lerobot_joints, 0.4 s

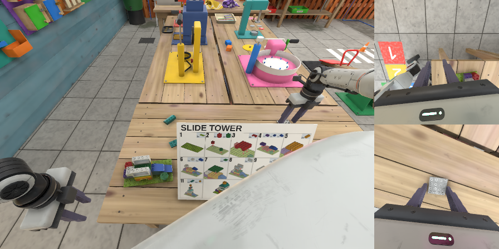R joints 64 75 -99 40 -66 63 -21, 334 -724 36, 0 0 -100, -33 -94 0, 63. L joints 56 49 -75 116 65 -89 -47, 380 201 78, 0 0 -100, 93 -36 0, 40. Torso joints 385. Base. Head -29 50. Camera 137 -37 610, 56 -31 -77, -48 -88 0
{"right_j1.pos": 63.7, "right_j2.pos": 74.9, "right_j3.pos": -99.3, "right_j4.pos": 39.9, "right_j5.pos": -66.0, "right_j6.pos": 63.1, "right_j7.pos": -20.9, "right_grip.pos": 49, "left_j1.pos": 55.8, "left_j2.pos": 48.8, "left_j3.pos": -75.4, "left_j4.pos": 115.7, "left_j5.pos": 65.1, "left_j6.pos": -89.0, "left_j7.pos": -47.1, "left_grip.pos": 31, "t1.pos": 385.3, "forward.pos": 0.0, "left.pos": 0.0, "turn_left.pos": 0.0, "pan.pos": -28.7, "tilt.pos": 50.2}

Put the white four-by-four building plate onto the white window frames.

{"right_j1.pos": 62.8, "right_j2.pos": 74.2, "right_j3.pos": -99.0, "right_j4.pos": 38.2, "right_j5.pos": -65.0, "right_j6.pos": 63.0, "right_j7.pos": -22.1, "right_grip.pos": 49, "left_j1.pos": 55.8, "left_j2.pos": 48.8, "left_j3.pos": -75.4, "left_j4.pos": 115.7, "left_j5.pos": 65.1, "left_j6.pos": -89.0, "left_j7.pos": -47.1, "left_grip.pos": 31, "t1.pos": 385.3, "forward.pos": 0.0, "left.pos": -0.1, "turn_left.pos": 0.0, "pan.pos": -28.7, "tilt.pos": 50.2}
